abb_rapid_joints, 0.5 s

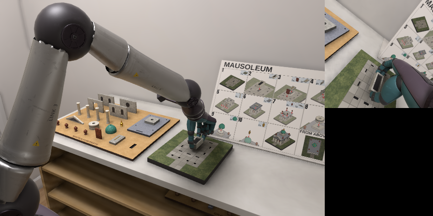R joints 29 26 6 95 22 26 -38, 587 -182 42, -1 0 -100, 100 -6 -1, 49, tips 15 14 124, 24 78 125, 6 78 125, -10 42 56, -22 41 51. Torso joints 521. Base. Camera -121 -458 486, 79 46 -40, 50 -86 0
MoveAbsJ [29.1,26.2,5.7,94.8,22.4,26.3,-38.3], vmax, fine, tool0;
g_MoveTo 49.1;
Set_thumb [15.2,13.9,124.3];
Set_index [23.9,78.0,125.4];
Set_middle [6.3,78.0,125.1];
Set_ring [-10.0,42.3,56.1];
Set_little [-21.9,41.5,50.9];
Set_torso [520.8];
Set_base [0.0,0.0,0.0];

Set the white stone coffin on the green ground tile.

MoveAbsJ [29.6,27.0,6.3,95.3,22.8,25.1,-39.1], vmax, fine, tool0;
g_MoveTo 34.6;
Set_thumb [16.1,28.8,122.3];
Set_index [23.5,69.7,124.5];
Set_middle [6.1,69.7,123.3];
Set_ring [-10.1,42.5,55.9];
Set_little [-21.2,41.6,51.6];
Set_base [0.0,0.1,0.0];
